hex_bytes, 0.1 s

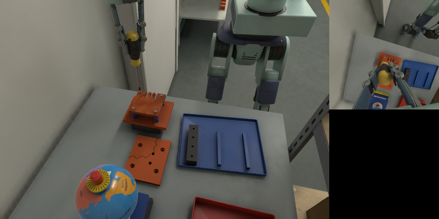R -96 319 521, -1 100 0, 95 1 31, 32. Base. Camera 589, -2 75 66, 100 3 0

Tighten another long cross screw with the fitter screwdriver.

7FE7F58028087F656BD54800800800
